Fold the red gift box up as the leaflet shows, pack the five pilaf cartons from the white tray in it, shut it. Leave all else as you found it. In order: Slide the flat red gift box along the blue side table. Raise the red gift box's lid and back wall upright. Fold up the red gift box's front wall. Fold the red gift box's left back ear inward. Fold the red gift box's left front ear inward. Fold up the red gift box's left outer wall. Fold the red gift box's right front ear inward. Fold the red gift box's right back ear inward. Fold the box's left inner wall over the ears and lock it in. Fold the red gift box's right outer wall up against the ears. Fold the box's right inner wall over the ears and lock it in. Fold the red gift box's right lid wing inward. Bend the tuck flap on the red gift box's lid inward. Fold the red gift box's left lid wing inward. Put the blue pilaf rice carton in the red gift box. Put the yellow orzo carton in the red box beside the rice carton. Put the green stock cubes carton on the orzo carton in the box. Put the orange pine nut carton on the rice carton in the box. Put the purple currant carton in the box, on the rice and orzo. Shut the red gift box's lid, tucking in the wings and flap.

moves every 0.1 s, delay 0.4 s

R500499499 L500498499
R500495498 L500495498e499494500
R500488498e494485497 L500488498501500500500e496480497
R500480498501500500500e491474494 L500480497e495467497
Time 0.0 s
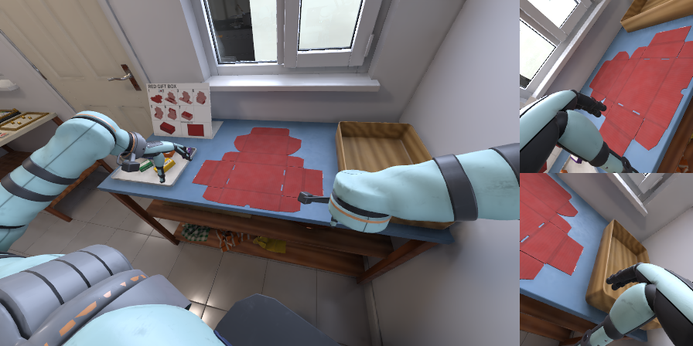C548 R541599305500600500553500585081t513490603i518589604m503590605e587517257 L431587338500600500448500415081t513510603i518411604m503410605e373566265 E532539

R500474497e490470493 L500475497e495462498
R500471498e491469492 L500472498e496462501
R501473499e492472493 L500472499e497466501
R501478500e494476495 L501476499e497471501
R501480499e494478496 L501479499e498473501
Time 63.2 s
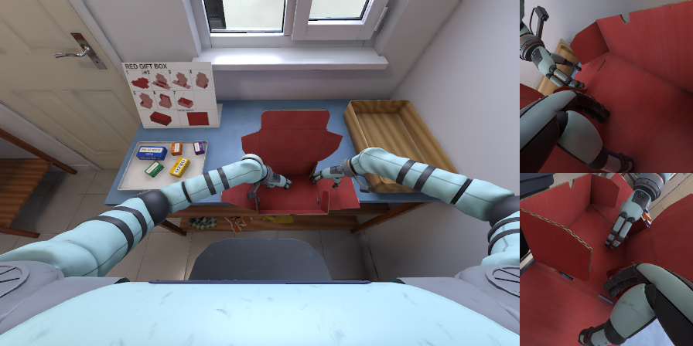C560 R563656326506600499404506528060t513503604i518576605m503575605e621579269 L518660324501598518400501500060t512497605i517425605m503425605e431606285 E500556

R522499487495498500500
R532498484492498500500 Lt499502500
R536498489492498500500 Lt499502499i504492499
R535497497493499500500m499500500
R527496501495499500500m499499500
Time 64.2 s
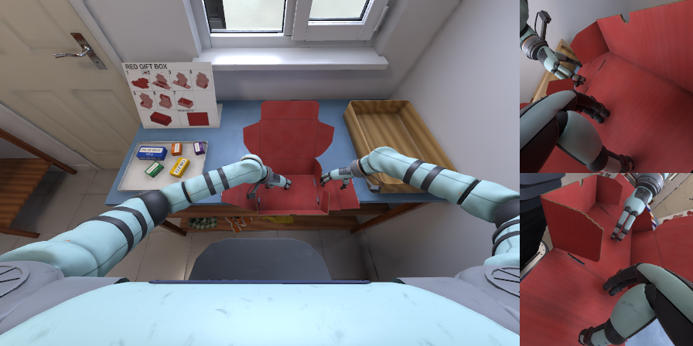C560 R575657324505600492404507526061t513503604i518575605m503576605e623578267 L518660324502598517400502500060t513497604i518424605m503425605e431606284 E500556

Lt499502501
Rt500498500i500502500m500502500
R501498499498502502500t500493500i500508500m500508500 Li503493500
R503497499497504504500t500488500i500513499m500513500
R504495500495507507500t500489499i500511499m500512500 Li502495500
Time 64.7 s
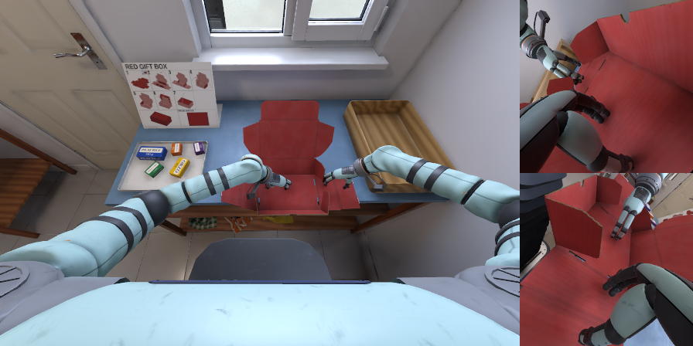C560 R576657325505600492404507526060t513503604i518575605m503576605e623577267 L518660324502598517400502500060t513497604i518424605m503425605e431606284 E500556

R505493500493510510500
R503492501492511511500
R501492503492511512500 Li502496500
R500492504492511512500t500499500
R499492505492511511500 Lt500502499
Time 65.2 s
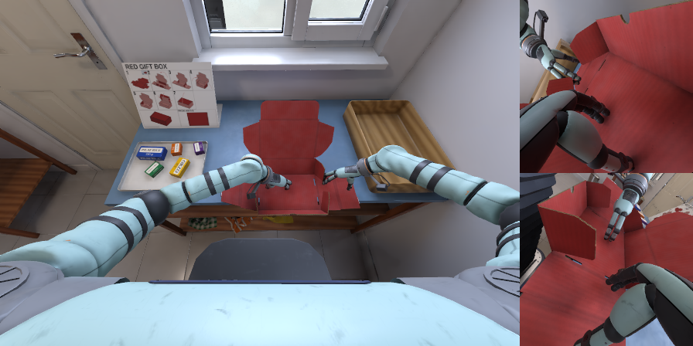C560 R577655324496599486406501533081t513491604i518588604m503588605e623577266 L518660324501598517400501500061t512497605i518423606m503425605e431606284 E500556

R498492504492511511500 Li501496499
R499492504492511512500e497511495 Li501497499
R499492504492511512500e496514493
R499492504492511511500e496514492
R499492504492511511500e496513492 Lt501501500i501498500
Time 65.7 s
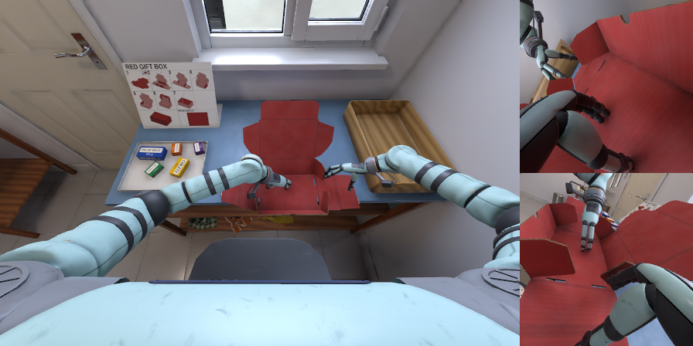C560 R577651326471592475416488553081t513489603i518589604m503590605e623579264 L518660324502598517400502500061t512497605i518423606m503425605e431606284 E500556

R498492503492511512500e495513492
R498492503492511511500e495513491 Lt501500500
R498492503492511511500e495513490
R497492503492511512500e496513489 Li501499501
R495490502493511512500e496512488
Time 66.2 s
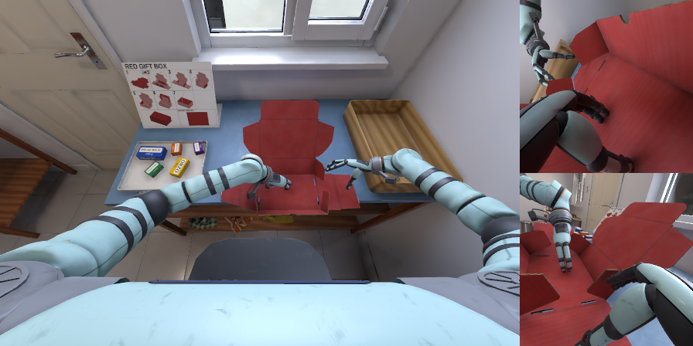C560 R575646327446579471433481572081t513489603i518589604m503590605e621586261 L518660324502598517400502500062t512498604i518423605m503425605e431606284 E500556

R493489501492511511500e496512486 Lt501500501
R492489501492511511500e495512485 Li501500500
R490492502492511512500e493515485 Lt502499501
R489493502492511512500e491516485
R486496502492511512500e488517485
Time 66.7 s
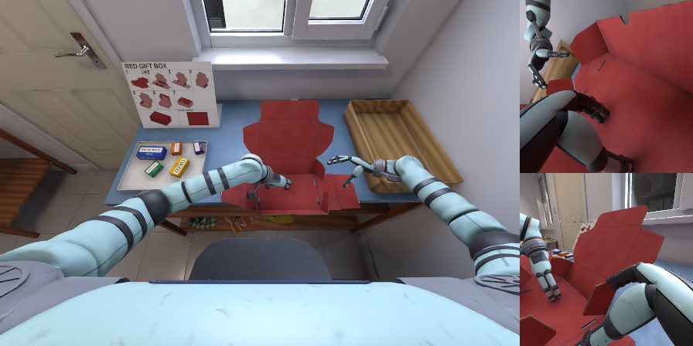C560 R573641329424560474455480587081t513489603i518589604m503590605e619593255 L518660324502598517400502501061t512498604i518423605m503425605e431606284 E500556

R483497503492511512500e486518486 Li502500501
R483499503492511511500e484519485
R485501502492511511500e482519485 Lt502498500
R486503501492511511500e482517485 Li501501500
R488506499491510509500e483515486
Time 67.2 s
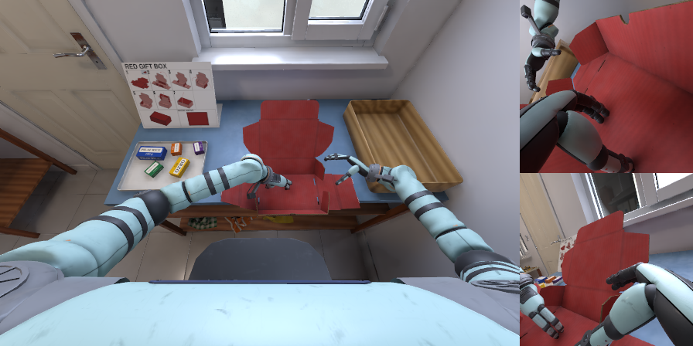C560 R566637330409537484478487597081t513489603i518589604m503590605e614601248 L518660324501598517400501501061t512498605i518423605m503425605e431606284 E500556

R491506496491507506500 Lt502498500i501502500
R494506492493505504500
R497504488
R498503484 Lt503498501
R498502482499500500500 Li501503501
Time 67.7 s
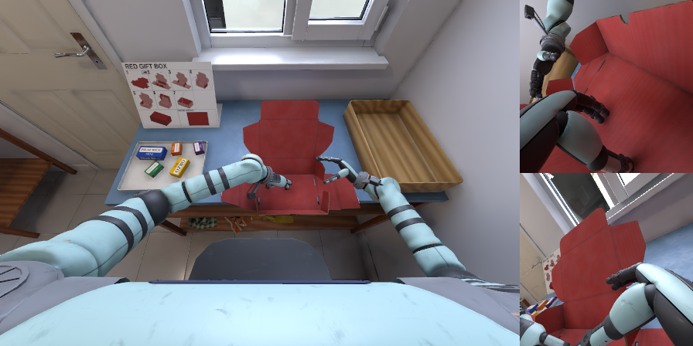C560 R559638331402518498498501600081t513489603i518589604m503590605e605610240 L518660324501598517400501500061t512498604i518423605m503425605e431606284 E500556

R498503482498500500500 Lt503497501
R498504482497500500500m498499500
R498505484495500500500 Li501503501
R498504488495500500500m497498500
R499503492496500500500 Li501504501
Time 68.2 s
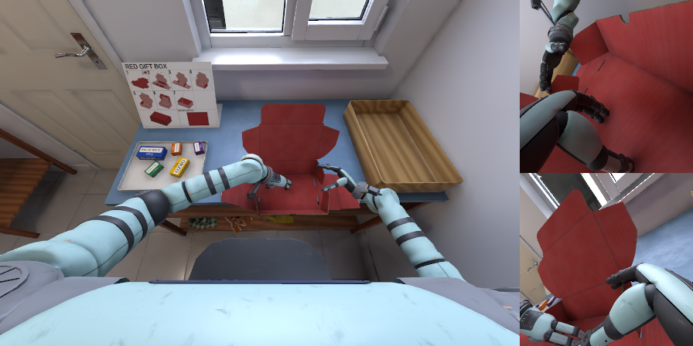C560 R557640323401515501502506600081t513489603i518589604m505591605e604611232 L518660324501598518400501500061t512498605i518423605m503425605e431606285 E500556

R499502496 Lt504497500
Rm497499500
R500501500
Rm496499501 Li501505500
Rt500502501i500497501m497496501
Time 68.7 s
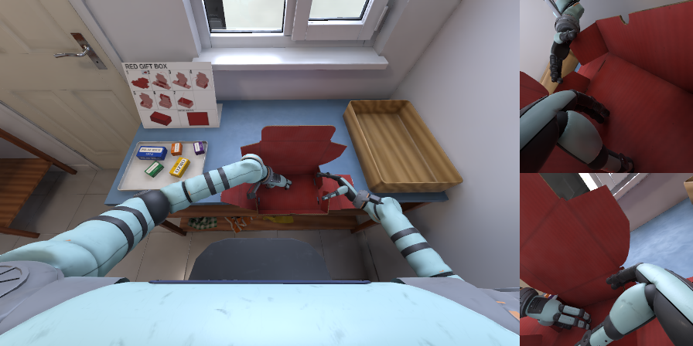C560 R557642317401515501503512599081t513490603i518589604m505590605e606610225 L518660324502598518400502501061t512498605i518423606m503425605e431606285 E500556

R500501501500500500500t500508501i500492501m498490500 Lt504496500
R500502501501499500500t500512501i500488501m498487500
R500502502503499500500t500512501i500488500m499488500 Li501506501
R500502502504499500500i500490499m499487500
R500502503503499500500t500506499i500490500m499488500 L497508500t505495501
R500502503503499500500t499503498i500495500m499490500 L497506500
R500501502503499500500t498506499i500495500m499495500 L497501500
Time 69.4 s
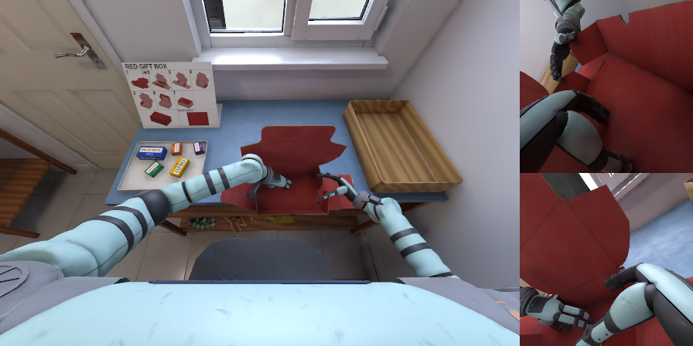C560 R557642317401515501503510599075t513495604i518581606m505583605e605610225 L518660324502598518400502501062t512498604i518423605m503425605e431606285 E500556

R499501502503499499500t497500500m499499500 L497494500i501507501
R498501502504500500500t497504500i500494500m499498500 L495483497501500501500t503497500
R498501501505500500500t497503500m499497500 L493473493503500499500t498501500i500500499
R498501501505499500500 L488467486505501498500t496503500i499496500
R499502501505499500500t496504499 L483464478507502497500i499495500
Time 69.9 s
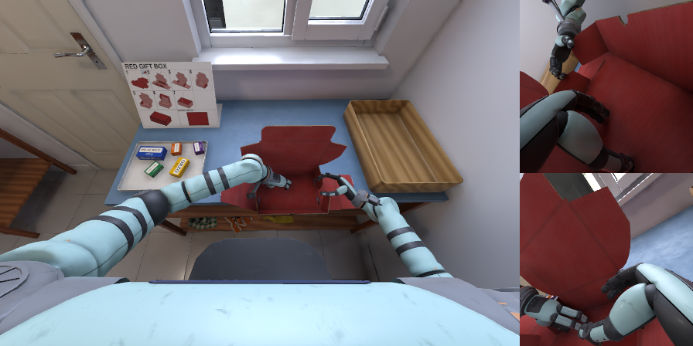C560 R557643318401515500501504600049t516507605i518568605m504568605e602612226 L518659323501598517400501501060t514496605i518423605m503425605e431606284 E500556

R499502502506499500500i500501500 L477468470508502496500i499497500
R499502502506499500500m500502500 L473474464508502495500e463506471
R499503502507499500500t496499500i500502500 L469481461508502496500
R499503502508499500500i500502500 L465488461509502496500
R498504502509498500500t496496500e484509508 L462495463509502496500
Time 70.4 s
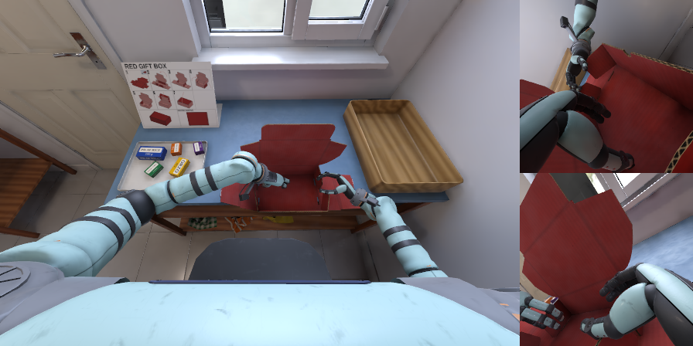C560 R557643319401515501500496600038t517513605i518563605m504564605e600614227 L513645318504597525400503502058t514496605i518426606m503425605e421604283 E500556

R499505502510498500500e483509510 L459500466508502496500
R499505502509499500500e486507509 L456506473508502496500
R499504501507499500500e487506507 L453511482509502496500
R499504499504499500500i500501500e489505504 L452516490509502496500
R499503498502500500500e492503502 L452521495508502496500
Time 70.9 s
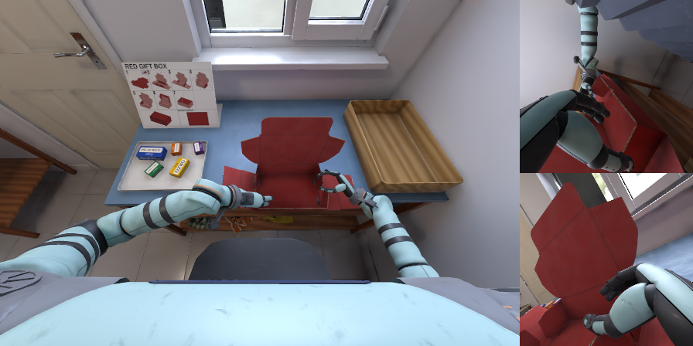C560 R557644321401515501498483598034t518518604i518565605m505565605e595617231 L496636299512591540401511507059t513496605i518425606m503425605e399606263 E500556

R499503498e494502500 L454525500508502496500
L457526504508501496500
L465523512507501496500
L474517521505501497500
L486509532503500499500
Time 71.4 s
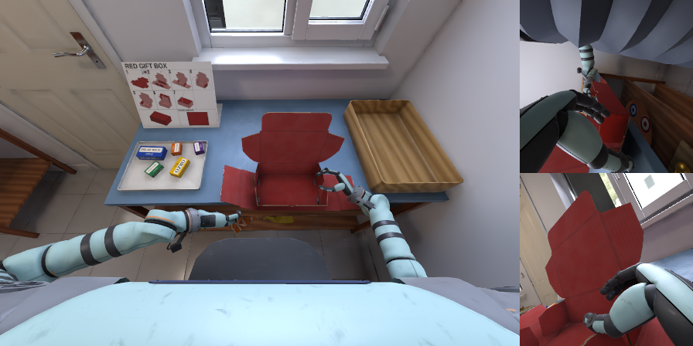C560 R557644322401516500496473596034t518519604i518566605m505566605e590619234 L471643291521582554402517513059t513496605i518425606m503425605e377588242 E500556

L496502540501500500500
L500499543
L502497541
L506492534
L511486524
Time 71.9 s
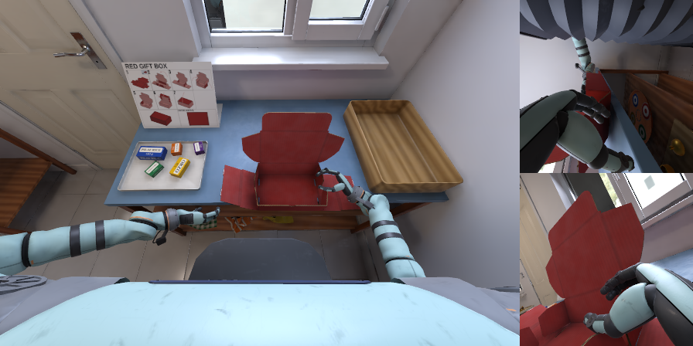C560 R557644322401516501496473596035t518519604i518566605m505566605e590619234 L454654300527574562404521517059t513496605i518425606m503425605e373578250 E500556

L519479513
L525474504
L527473501499501499500
L528475500498502498500
L531478501498502497500
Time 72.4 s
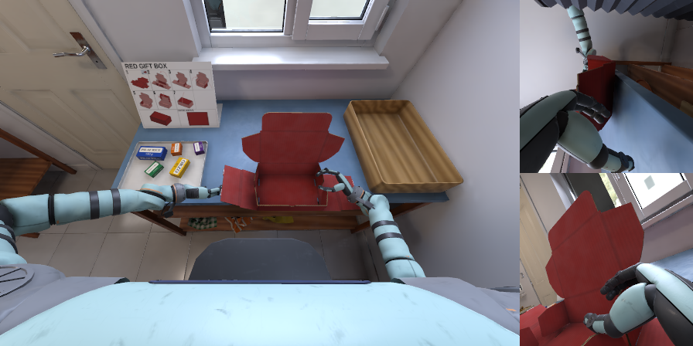C560 R557645322401516501496472596035t517519604i518566605m505566605e590619234 L456652320527574562404521517059t513496605i518425606m503425605e377575267 E500556

L533481503498502497500m500499500
L533485504498502497500
L533490504497502497500
L527495503498502497500
L518497502499502498500
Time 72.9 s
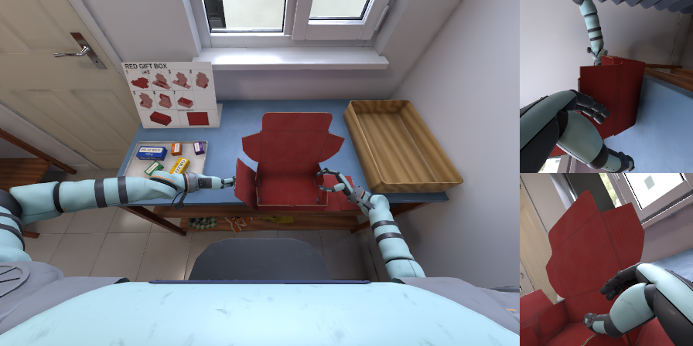C560 R557644322401516501496473596035t517519604i518566605m505566605e590619234 L471639322530574559405524518059t513496605i518425606m503425605e380575272 E500556

L509498500
hold
L500499499
Lm500499499
Rt496495500i500495500m499496500
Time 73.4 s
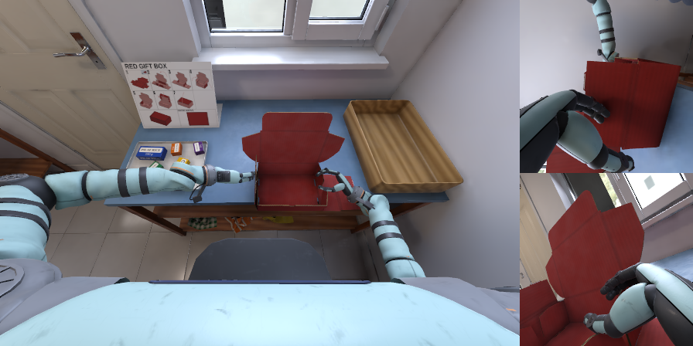C560 R557645322401516501496472596035t517519604i518566605m505566605e589619234 L486635324536575555407530521059t513496605i518425606m504425605e387578280 E500556

Rt496498500i500493500m499495500
L502499500m500498500
R499503496499501501500t496499500 L506498500
R499503495498501501500i500500499 L512498501500501499500
R499503495497501500500t496496501i500501500m499500500 L519501502500503497500
R499503496498501500500i500502500 L525504503500504496500
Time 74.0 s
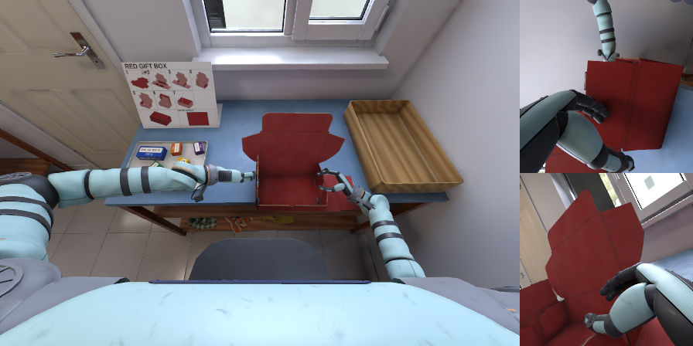C560 R557644322401516501496472596031t517519604i518562605m505564605e590619234 L487635324536575555407530521059t513496605i518425606m503425605e388578280 E500556

R499503497499501500500t496494501 L526510504500504495500i500497500m500500501
R499503497499501501500 L523515503500504495500
Rt496494500i500501500 L517513502500504496500i501493499m500501500
L511510501500502497500i501494499
Rm498500500 L505505500500501499500i501495499
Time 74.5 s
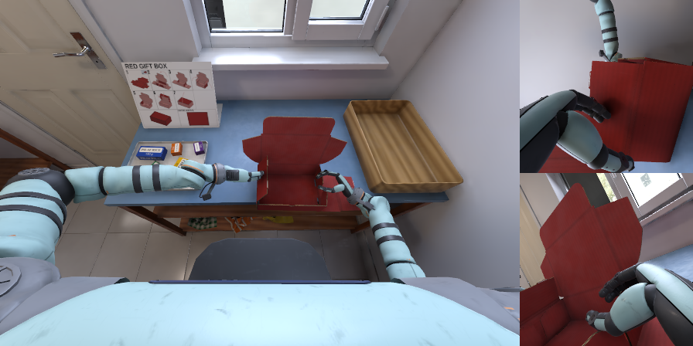C560 R557645321401516502498476597026t517523604i518560605m505562605e590619232 L495636325541574554409533524058t513496605i517429606m504423605e393581285 E500556

Rt496493501
Li501498500
Li501500500
L501500500i501504500m500503500
L503503499500500502500t500498499i501507500m500505500
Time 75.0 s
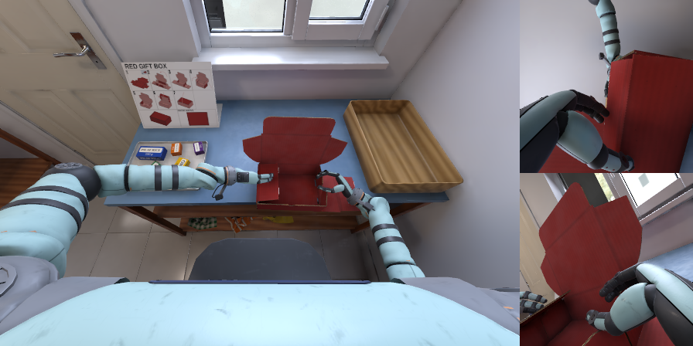C560 R557645321401516502499476597026t517524604i518562605m505562605e589619231 L502642326549571551413540529061t513496605i517423605m504424605e401584290 E500556

L504506499500499504500i500508500m500505500
Ri500501500 L504509500500497507500t500497500i500508501m500505500
L504511501501495509500t500495500i500507501m500505500
R499503498 L504510500501493511500t500495500i500507500m500505500
L502508501501491513500i500505500m500505500
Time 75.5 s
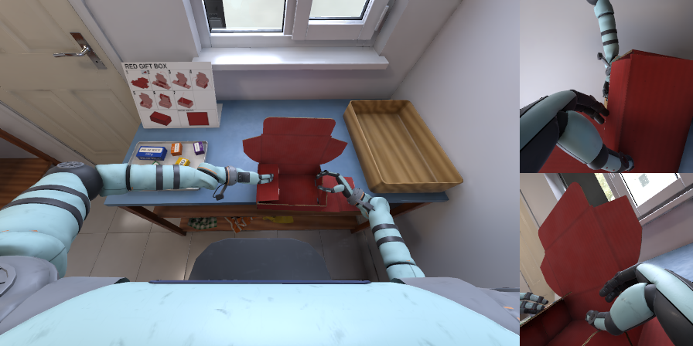C560 R557645321401516502499476597027t517523604i518562605m505562605e589619231 L503643326548571551412538529057t513495605i518424605m504427605e402584290 E500556

L500508502500491513500t500501500i500499500m500505500e510526482
L500509503500492511500m500505500e511523485
L499510502501492510500m500505500e512518489
L498510502501492510500t500498500i501501500m499500500e512515491
L499508502501494509500t500491500i500506500m500501500
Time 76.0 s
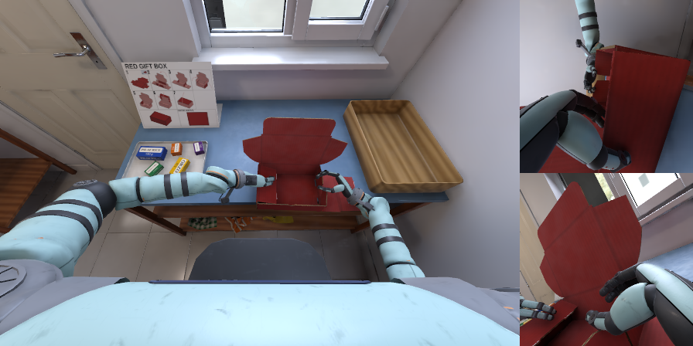C560 R557645321401516502499476597027t517523604i518563605m505562605e589619232 L504648327527578556404520518046t513491604i517431605m504434605e405594285 E500556

R499503498 L499507501501495507500
L498506500500496505500i500505500m501503500
L497505500500498504500t500494500i500505500m500504500
L497503500t500495499i500505499m500505499
L497502500500500500500t500495499i500505499m500505499
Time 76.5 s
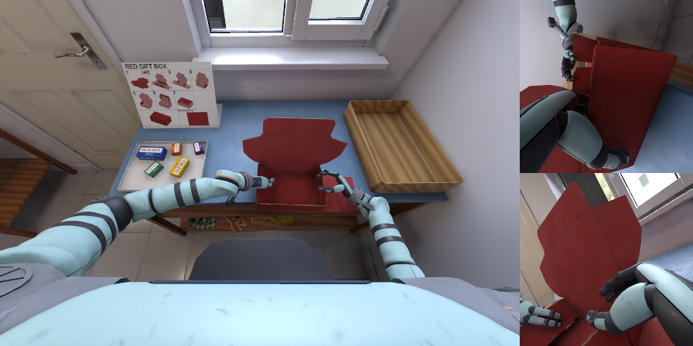C560 R556645321401516502499476597027t517523604i518563605m505562605e589619232 L503654328505581559400502506042t513488605i518431605m503436605e411603279 E500556

L497501500500500499500t500495499i500506500m500506499
L496499500500501498500t500495499i500505500
L496497500t501494499i500506500m500505500
L497496500t501494499i500507499m500506499
L497496500t501493499i500508499m500507499
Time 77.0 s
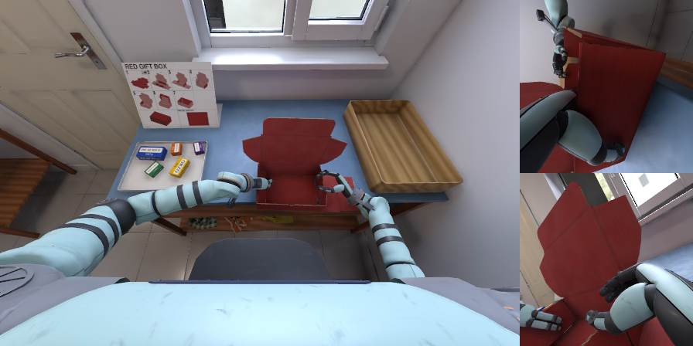C560 R557645321401516503499476597027t517523604i518563605m505562605e589619232 L501656328501581559400499503028t513480604i517437604m503441605e412605278 E500556

L497496500t500493498i500509498m500508498
L497495500t500491498i500509498m501508498
L497495500t501489497i500510498m501509498
Lt501488497
Lt501487496i499510498m500509497
